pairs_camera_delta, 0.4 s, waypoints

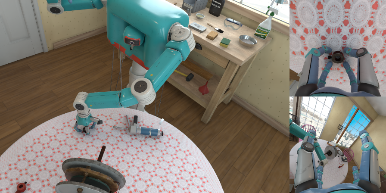R -334 -462 902, 44 72 -53, -89 41 -18, 126, tips 0 -73 123, 72 0 123, 0 72 123, -72 0 123. L -311 170 1153, -12 69 71, 41 69 -60, 45, tips 0 29 123, 29 0 123, 0 -29 123, -29 0 123. Camera 986, 13 -70 -70

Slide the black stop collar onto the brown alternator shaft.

R: position x=+0 y=+0 z=+1 | L: position x=+0 y=+0 z=-1 rotation rx=-0.1 ry=-0.1 rz=+0.1 grip=-6 thumb thumb_x=+0 thumb_y=-4 thumb_z=+0 index index_x=-5 index_y=+0 index_z=+0 middle middle_x=+0 middle_y=+5 middle_z=+0 ring ring_x=+5 ring_y=+0 ring_z=+0
